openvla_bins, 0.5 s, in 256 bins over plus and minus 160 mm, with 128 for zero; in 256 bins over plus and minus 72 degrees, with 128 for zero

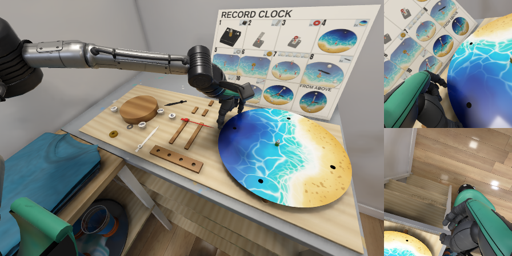R 431 153 145, -57 -17 81, 36 83 43, 14, tips 15 32 125, 21 62 126, 4 62 126, -12 61 122, -28 64 109. L 121 -33 483, 9 70 71, -74 52 -42, 54, tips 15 0 124, 15 -94 125, 6 -44 74, -10 -40 66, -21 -39 59. Base. Head 23 32. Camera 368, -10 -70 -71

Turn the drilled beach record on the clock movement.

128 128 128 128 128 128 39 128 128 128 128 128 128 128 128 128 128 128 128 128 128 128 132 126 129 128 130 130 143 128 128 128 128 128 128 128 128 128 128 128 128 128 128 128 128 128 128 128 128
